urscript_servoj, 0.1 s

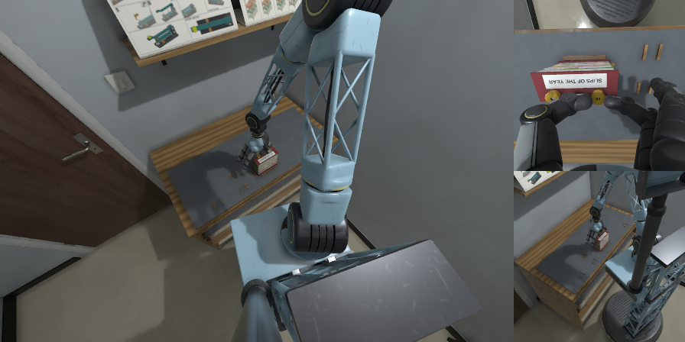R joints 18 33 24 131 -35 22 -69, 537 21 949, 0 0 -100, -25 97 0, 17, tips 0 -23 158, 30 95 176, 0 17 160, -30 103 174. Torso joints 601. Base. Camera 4 185 1736, 48 -14 -86, -28 -96 0
servoj([0.3147, 0.5715, 0.4125, 2.2879, -0.6189, 0.3883, -1.2006])
rq_move(226)
set_thumb([0.000, -0.023, 0.158])
set_index([0.030, 0.095, 0.176])
set_middle([0.000, 0.017, 0.160])
set_ring([-0.030, 0.103, 0.174])
set_torso([0.601])
set_base([0.000, 0.000, 0.0000])

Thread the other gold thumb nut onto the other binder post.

servoj([0.2130, 0.5536, 0.2941, 2.2871, -0.4617, 0.3556, -0.8579])
rq_move(251)
set_thumb([0.000, -0.018, 0.156])
set_middle([0.000, 0.010, 0.156])
set_ring([-0.030, 0.108, 0.170])
set_base([0.000, 0.000, -0.0005])
